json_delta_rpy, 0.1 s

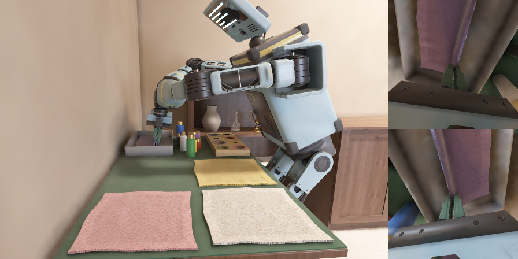R 565 -201 48, 17 0 -98, 98 0 17, 6. L 566 -24 49, 17 0 -99, -98 -1 -17, 6. Base. Camera 478 1100 338, -8 -98 -21, -100 8 0

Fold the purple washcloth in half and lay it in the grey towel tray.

{"right": {"position": {"x": -3.0, "y": -0.5, "z": -3.0}, "grip": 0.07}, "left": {"position": {"x": -3.1, "y": 0.4, "z": -3.0}, "grip": 0.07}}
